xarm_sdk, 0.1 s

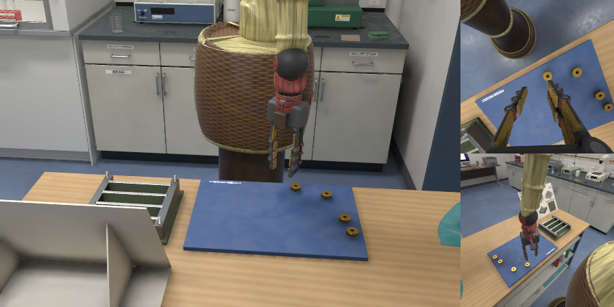R 195 -405 95, -1 0 -100, 97 -23 -1, 46. Base. Camera 407 -1542 749, -27 84 -48, 95 30 0
arm.set_servo_cartesian([194.7, -404.9, 95.3, -179.3, 0.2, 77.0])
arm.set_gripper_position(295)
base.move(0.0, 0.0, 0.0)

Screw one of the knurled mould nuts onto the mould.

arm.set_servo_cartesian([223.3, -395.2, 80.7, -179.9, -0.1, 86.4])
base.move(0.0, -0.1, 0.0)
